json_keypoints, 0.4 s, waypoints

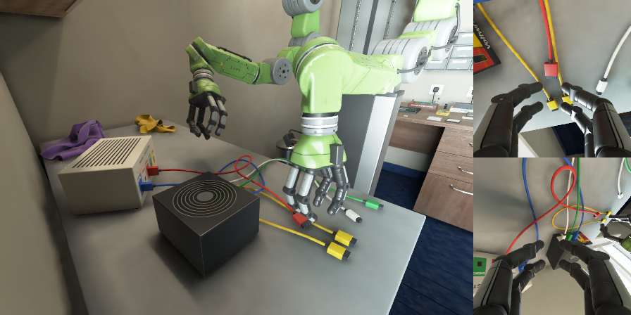R 576 -154 145, 35 51 -79, -31 85 42, 22, tips 18 -19 146, 18 19 147, -18 19 146, -18 -19 147. L 570 175 60, 5 13 -99, -94 33 0, 28, tips 19 22 147, 18 -22 146, -18 -22 146, -18 22 147. Base. Camera 913 319 325, -62 -66 -41, -72 69 -2
{"right": {"points": [534.0, -215.5, 239.1, 582.3, -172.1, 136.0, 569.3, -136.1, 153.7], "thumb": [18.2, -19.3, 146.4], "index": [18.4, 18.9, 146.5], "middle": [-18.4, 18.7, 146.4], "ring": [-18.4, -19.0, 146.7]}, "left": {"points": [563.9, 159.6, 179.3, 546.9, 183.1, 60.4, 592.3, 167.4, 60.5], "thumb": [18.7, 21.5, 146.5], "index": [18.4, -22.5, 146.1], "middle": [-18.4, -22.3, 146.5], "ring": [-18.4, 22.4, 146.5]}, "base": [0.0, 0.0, 0.000]}

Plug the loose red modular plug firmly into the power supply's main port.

{"right": {"points": [534.2, -215.6, 238.9, 582.4, -172.1, 135.8, 569.4, -136.1, 153.5], "index": [18.4, 19.5, 146.2], "middle": [-18.4, 18.9, 145.9], "ring": [-18.4, -18.6, 146.2]}, "left": {"points": [566.7, 141.0, 163.6, 542.3, 175.4, 47.9, 594.7, 159.7, 45.2], "thumb": [18.7, 25.5, 146.5], "index": [18.4, -25.5, 146.1], "middle": [-18.4, -25.3, 146.5], "ring": [-18.4, 25.4, 146.5]}, "base": [0.4, -0.3, 0.000]}
